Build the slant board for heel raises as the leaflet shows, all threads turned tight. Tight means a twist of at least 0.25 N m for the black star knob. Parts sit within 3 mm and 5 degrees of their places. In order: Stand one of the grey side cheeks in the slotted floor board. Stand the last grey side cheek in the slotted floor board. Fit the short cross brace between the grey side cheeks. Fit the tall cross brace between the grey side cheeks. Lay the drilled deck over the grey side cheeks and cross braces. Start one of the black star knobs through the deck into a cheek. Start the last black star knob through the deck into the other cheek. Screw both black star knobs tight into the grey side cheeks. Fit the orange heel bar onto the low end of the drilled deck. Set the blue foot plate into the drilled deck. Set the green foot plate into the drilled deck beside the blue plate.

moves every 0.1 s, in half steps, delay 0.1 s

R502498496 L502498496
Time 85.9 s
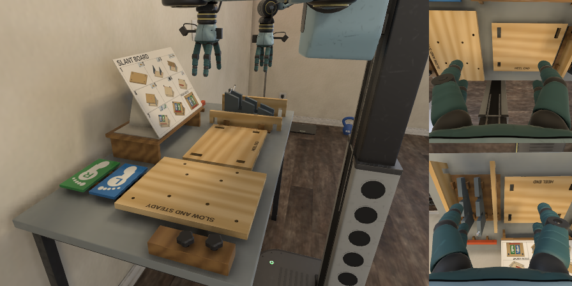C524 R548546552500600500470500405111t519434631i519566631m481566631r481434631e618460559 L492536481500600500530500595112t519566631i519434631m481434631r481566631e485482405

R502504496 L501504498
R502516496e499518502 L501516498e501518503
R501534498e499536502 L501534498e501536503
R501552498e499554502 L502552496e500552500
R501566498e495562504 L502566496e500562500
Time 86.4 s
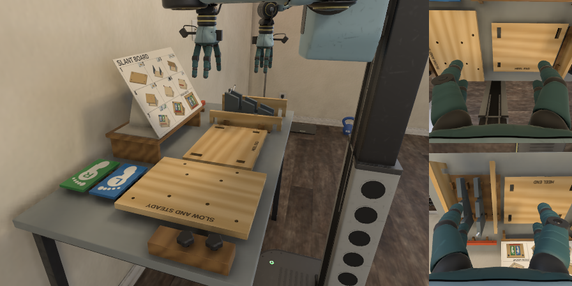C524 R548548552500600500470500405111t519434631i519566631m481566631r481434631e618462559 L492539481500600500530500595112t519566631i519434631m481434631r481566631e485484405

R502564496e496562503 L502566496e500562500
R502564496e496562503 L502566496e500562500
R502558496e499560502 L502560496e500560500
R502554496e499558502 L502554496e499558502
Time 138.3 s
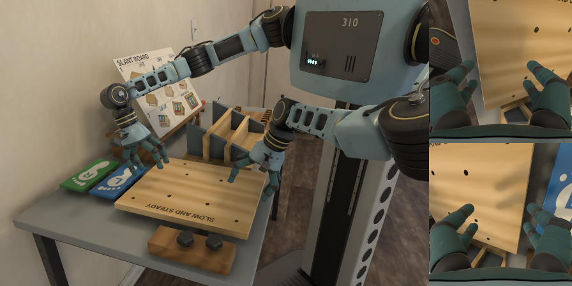C524 R451599431537592488412539528080t518452631i519549631m481548631r481452631e485532489 L523599408463592512412461527081t519549631i519452631m481452631r481548631e569530332

hold
R503520499502500501500 L500520500
R503540499 L499542502
R505556498 L497556501
R506556497 L497556501
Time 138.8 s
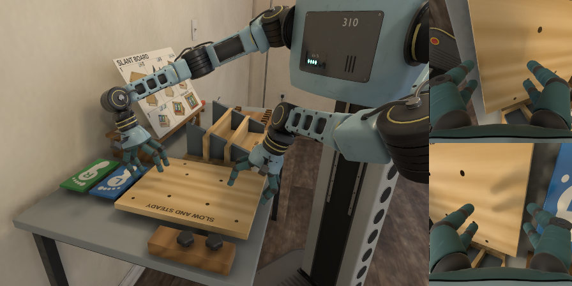C524 R451603430537592489412539528080t518452631i519549631m481548631r481452631e485533488 L523603408463592512412461527081t519549631i519452631m481452631r481548631e569531332

R514546496 L492546502
R519534495 L487534507
R526522494 L480522507
R526512494 L480512507
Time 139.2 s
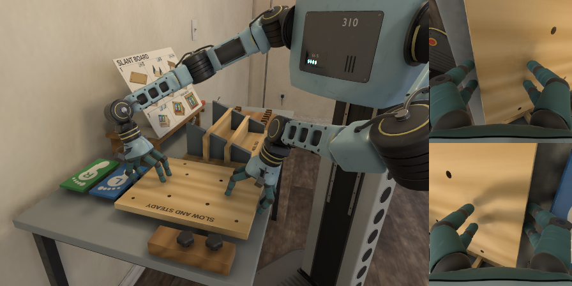C524 R453610430537592489412539528080t518452631i519549631m481548631r481452631e486536485 L521610409463592512412461527081t519549631i519452631m481452631r481548631e569535335

L486506504
hold
L497500501
Ri500496500m500496500 Li500503501m500503501
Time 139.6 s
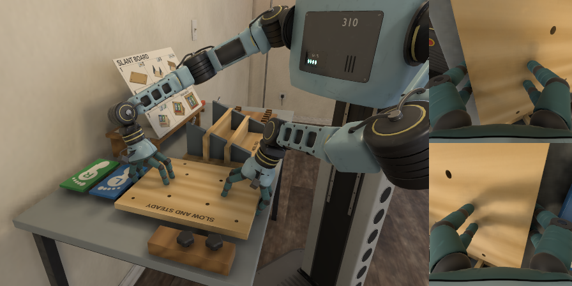C524 R455611429537592489412538528084t518452631i519552631m481552631r481452631e487537486 L519611409463592512412461527084t519549631i519449630m481449630r481548631e568536336

Ri500495501m500495500 Li500504501
Ri500494501m500494500 Lt500499499m500504501
R505484498t500504500i500493501m500493501r500505500 L500484500t500496500i500502501m500502501r500496501
R505454498t500512500i500481501m500481501r500518500 L500456500t500495500r500496500e492474489
R505420498t500521499i500466498m500467499r500532497 L500422500t500491500i500517501m500516501r500485500e489456483
R506388497t500523497i500459494m500459495r500536493 L500388500t500483499i500534498m500534498r500472497
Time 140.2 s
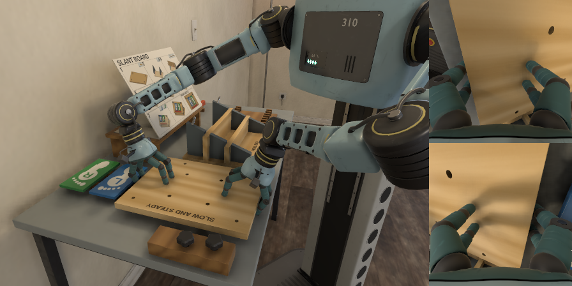C524 R455610429537592489412539528078t518456631i519550631m481550631r481457631e487536487 L519610409463592512412461527084t519546631i519446631m481446631r481546631e568536336

R509372496t500512499i500471497m500472498r500522497 L499370502t500477497i500547494m500547494r500462492
R511366497t500503500i500482499m500482499r500511499 L497362501500502500500t500484498i500540496m500541496r500471495
R512364495t500498501i500488500m500488500r500503501 L496362500t500494500i500529499m500529499r500484498
R513364493t500495501i500492500m500492500r500499501 L493364501t500500501i500520500m500520500r500492500
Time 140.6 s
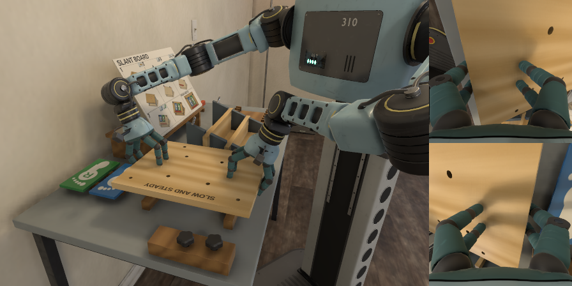C524 R454592430540591488413541528063t518466630i519546632m481546632r481466631e485530492 L520592409461591513413459527069t519536630i519450631m481450631r481535630e567527332

R513372493t500492501i500493500m500493500r500495501 L493372501t500504502i500514501m500514501r500499501e479430497
R512384495t500493501i500494501m500494501r500493501 L495386502t500506501i500509500m500510500r500503501
R511410497t500494501i500494501m500494501r500492501 L496412503t500507501i500507501m500507501r500505501
R511442497t500496500i500493501m500494501r500493500 L499446502t500507500i500505500m500505500r500506501
